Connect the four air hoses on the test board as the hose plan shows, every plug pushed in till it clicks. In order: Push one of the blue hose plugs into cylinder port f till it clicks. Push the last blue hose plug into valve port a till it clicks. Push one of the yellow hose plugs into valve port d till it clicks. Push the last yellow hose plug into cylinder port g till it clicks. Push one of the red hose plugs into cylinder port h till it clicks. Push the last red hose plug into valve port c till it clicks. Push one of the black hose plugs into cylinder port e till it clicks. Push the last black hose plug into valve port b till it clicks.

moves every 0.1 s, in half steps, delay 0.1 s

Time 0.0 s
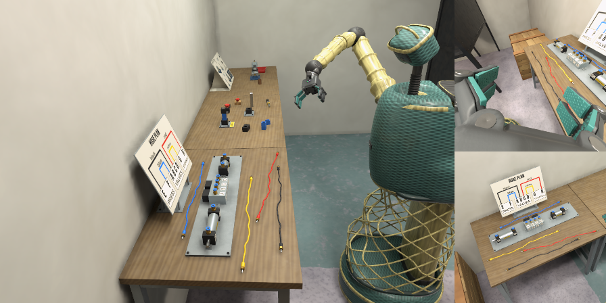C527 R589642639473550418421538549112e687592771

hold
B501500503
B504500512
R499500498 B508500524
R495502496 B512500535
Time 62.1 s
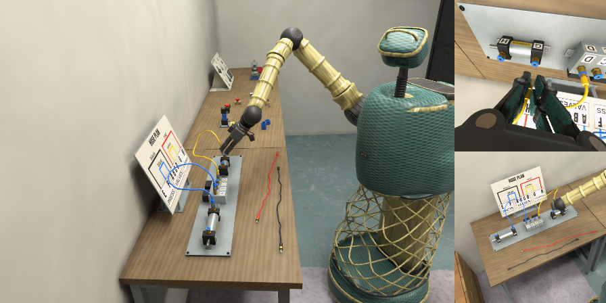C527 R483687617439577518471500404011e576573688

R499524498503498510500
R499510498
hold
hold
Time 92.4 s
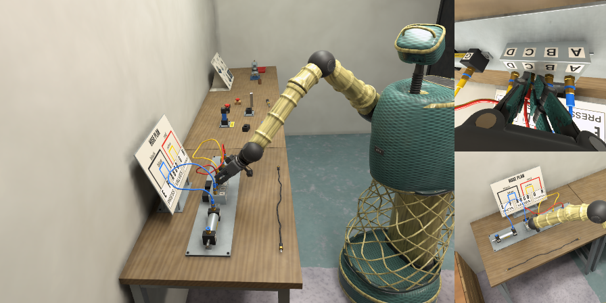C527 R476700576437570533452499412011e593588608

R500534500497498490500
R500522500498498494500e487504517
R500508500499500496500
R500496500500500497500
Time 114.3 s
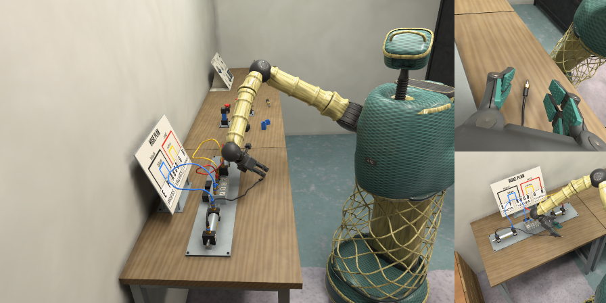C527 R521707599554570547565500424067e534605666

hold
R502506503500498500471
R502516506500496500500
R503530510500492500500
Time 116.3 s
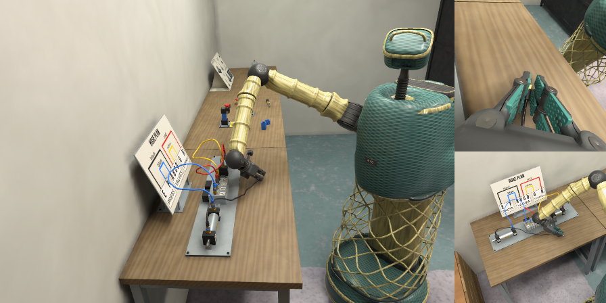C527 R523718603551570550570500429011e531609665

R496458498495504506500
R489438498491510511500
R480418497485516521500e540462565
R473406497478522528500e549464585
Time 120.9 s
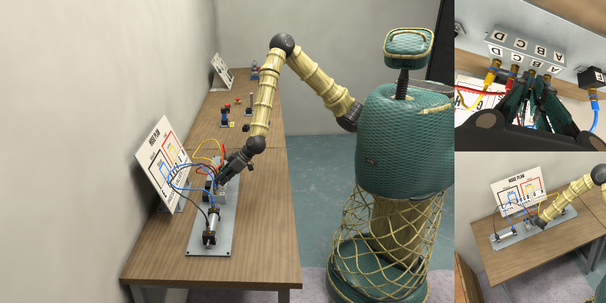C527 R476698569429571501496497400011e557572643

R500536500500500493500
R500540500499500491500
R500546500499500488500
R498550501
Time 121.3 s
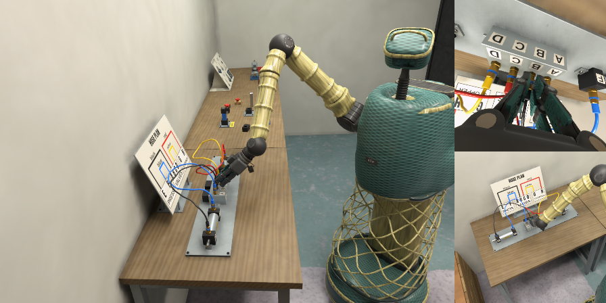C527 R476700569428569501495497400011e556573641

R498546501
hold
hold
hold
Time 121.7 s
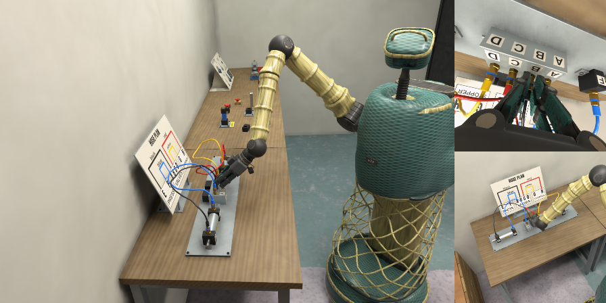C527 R476701569428569502495497400011e555574641

R500530500501498487500
R500518500501498492500
R500506500501500494500
R500496500500500497500
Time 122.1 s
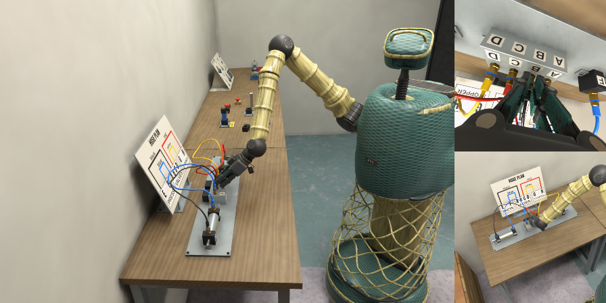C527 R476701569428570502495498400011e556573641

R500494500500500500500
hold
hold
R500496500
R500498500500500500516
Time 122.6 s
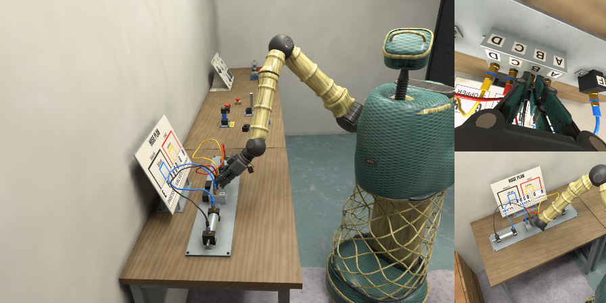C527 R476701569429571502495498400011e556573641

R500500500
hold
hold
R504500499
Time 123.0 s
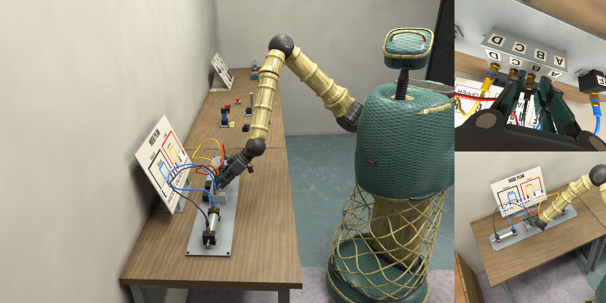C527 R476701569429571502495498400027e556573641

R512494499
R522488499
R542480497e519482513
R561472496
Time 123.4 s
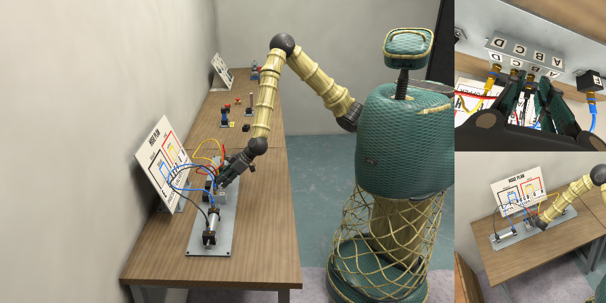C527 R479700569429571502495498400027e557572642

R577466494
R583462492
R588464489
R586464490
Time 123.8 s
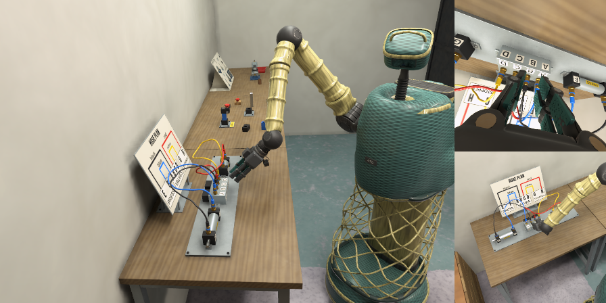C527 R496692567429570501496497400027e565565643

R583466492
R576468492e543470506
R557478494
R535488494
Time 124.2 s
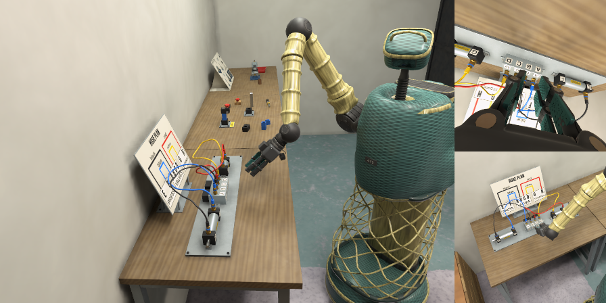C527 R513685565429570501496497400027e576557644

R515494497
hold
hold
hold
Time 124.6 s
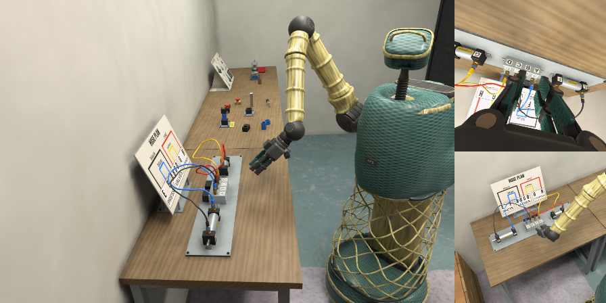C527 R516684565429570502495498400027e579555644

hold
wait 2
R500502500
hold
hold
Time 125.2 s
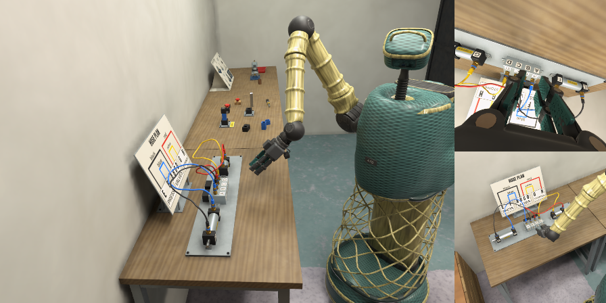C527 R516684565429571502495498400027e579555644

hold
hold
hold
hold
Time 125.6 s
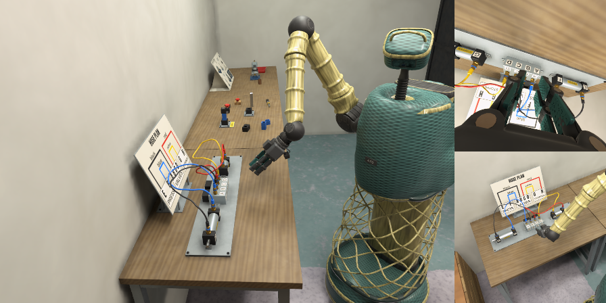C527 R516684565429571502495498400027e579555644

hold
hold
hold
hold
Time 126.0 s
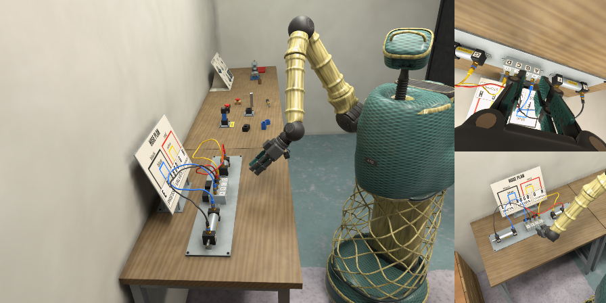C527 R516684565429571502495498400027e579555644

done
